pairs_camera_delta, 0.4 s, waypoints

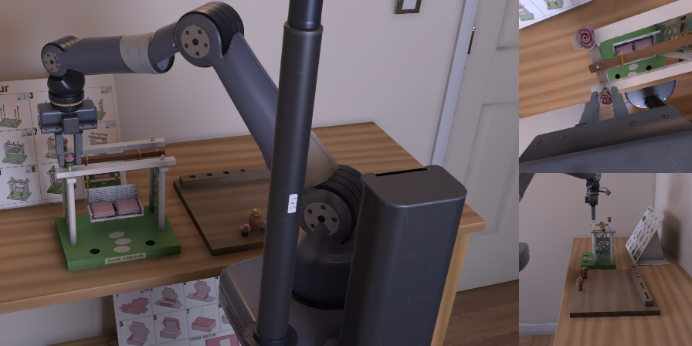R -395 -30 1603, -8 87 48, 92 -12 36, 23. Base. Camera 1021, 8 -87 -49

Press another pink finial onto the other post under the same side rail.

position x=-1 y=+8 z=+5 grip=-22 | base forward=+0 left=+0 turn_left=+0.0
